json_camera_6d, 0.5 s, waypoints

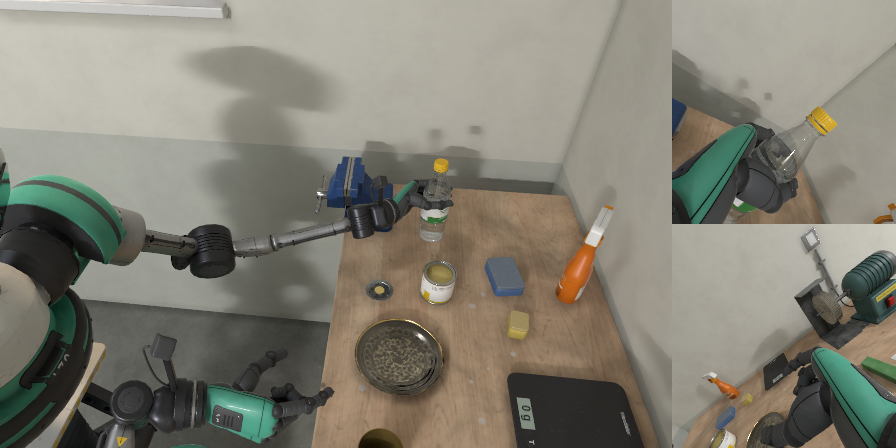R -48 213 701, 65 -25 72, 73 45 -51, 52, tips 15 1 124, 16 92 125, 6 43 74, -10 40 66, -21 39 60. L 260 -59 1156, 99 15 -2, -11 67 -73, 31, tips 17 -31 122, 20 -79 124, 4 -75 125, -13 -79 121, -27 -91 108. Camera 888, 0 -74 -67
{"right": {"position": [-0.048, 0.213, 0.701], "rotation": [0.196, -0.857, -0.477, 0.734, 0.451, -0.508], "gripper": 0.052, "thumb": [0.015, 0.001, 0.124], "index": [0.016, 0.092, 0.125], "middle": [0.006, 0.043, 0.074], "ring": [-0.010, 0.040, 0.066], "little": [-0.021, 0.039, 0.060]}, "left": {"position": [0.260, -0.059, 1.156], "rotation": [0.097, -0.728, -0.679, -0.110, 0.670, -0.734], "gripper": 0.031, "thumb": [0.017, -0.031, 0.122], "index": [0.020, -0.079, 0.124], "middle": [0.004, -0.075, 0.125], "ring": [-0.013, -0.079, 0.121], "little": [-0.027, -0.091, 0.108]}}

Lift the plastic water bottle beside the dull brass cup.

{"right": {"position": [-0.049, 0.214, 0.701], "rotation": [0.195, -0.857, -0.478, 0.734, 0.450, -0.508], "gripper": 0.027, "thumb": [0.015, 0.012, 0.124], "index": [0.016, 0.079, 0.125], "middle": [0.006, 0.043, 0.074], "ring": [-0.010, 0.041, 0.066], "little": [-0.021, 0.039, 0.060]}, "left": {"position": [0.237, -0.084, 1.073], "rotation": [0.098, -0.722, -0.685, -0.115, 0.675, -0.729], "gripper": 0.017, "thumb": [0.019, -0.072, 0.100], "index": [0.020, -0.057, 0.120], "middle": [0.004, -0.059, 0.120], "ring": [-0.012, -0.072, 0.120], "little": [-0.027, -0.088, 0.109]}}
